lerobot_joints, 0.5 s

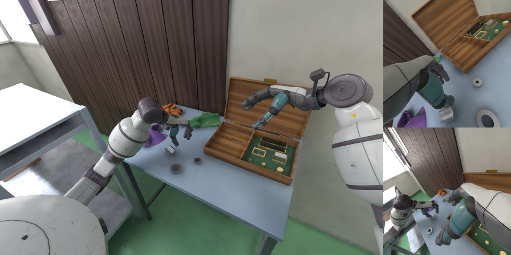R joints 116 42 -47 87 -67 76 -147, 772 -92 1200, -41 66 -62, 85 53 0, 108, tips 21 -6 153, 30 123 154, 6 121 154. L joints 85 38 -23 113 50 -101 23, 764 225 960, 0 -1 -100, -96 26 -1, 48, tips 21 -24 153, 30 -92 155, 6 -92 154. Torso joints 298. Base. Camera 239 -205 1554, 65 45 -61, 52 -85 -8
{"right_j1.pos": 116.1, "right_j2.pos": 41.7, "right_j3.pos": -46.8, "right_j4.pos": 86.9, "right_j5.pos": -66.8, "right_j6.pos": 75.7, "right_j7.pos": -147.0, "right_grip.pos": 91, "right_thumb_x.pos": 21.1, "right_thumb_y.pos": -6.4, "right_thumb_z.pos": 152.8, "right_index_x.pos": 29.6, "right_index_y.pos": 122.7, "right_index_z.pos": 154.3, "right_middle_x.pos": 5.9, "right_middle_y.pos": 120.6, "right_middle_z.pos": 154.2, "left_j1.pos": 85.3, "left_j2.pos": 37.8, "left_j3.pos": -23.3, "left_j4.pos": 112.6, "left_j5.pos": 49.9, "left_j6.pos": -100.9, "left_j7.pos": 22.9, "left_grip.pos": 40, "left_thumb_x.pos": 21.5, "left_thumb_y.pos": -24.0, "left_thumb_z.pos": 153.2, "left_index_x.pos": 29.8, "left_index_y.pos": -92.2, "left_index_z.pos": 154.9, "left_middle_x.pos": 5.5, "left_middle_y.pos": -92.4, "left_middle_z.pos": 154.1, "t1.pos": 297.7, "forward.pos": 0.0, "left.pos": 0.0, "turn_left.pos": 0.0}

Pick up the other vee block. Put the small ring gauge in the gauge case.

{"right_j1.pos": 117.2, "right_j2.pos": 40.6, "right_j3.pos": -51.2, "right_j4.pos": 92.4, "right_j5.pos": -75.8, "right_j6.pos": 74.0, "right_j7.pos": -144.4, "right_grip.pos": 57, "right_thumb_x.pos": 21.1, "right_thumb_y.pos": 14.8, "right_thumb_z.pos": 152.9, "right_index_x.pos": 29.5, "right_index_y.pos": 101.1, "right_index_z.pos": 154.3, "right_middle_x.pos": 6.0, "right_middle_y.pos": 99.4, "right_middle_z.pos": 154.2, "left_j1.pos": 84.0, "left_j2.pos": 39.6, "left_j3.pos": -21.7, "left_j4.pos": 113.3, "left_j5.pos": 51.5, "left_j6.pos": -100.4, "left_j7.pos": 21.6, "left_grip.pos": 44, "left_thumb_x.pos": 21.7, "left_thumb_y.pos": -21.8, "left_thumb_z.pos": 153.2, "left_index_x.pos": 29.8, "left_index_y.pos": -93.8, "left_index_z.pos": 154.9, "left_middle_x.pos": 5.5, "left_middle_y.pos": -94.5, "left_middle_z.pos": 154.1, "t1.pos": 297.7, "forward.pos": -0.1, "left.pos": 0.0, "turn_left.pos": 0.0}
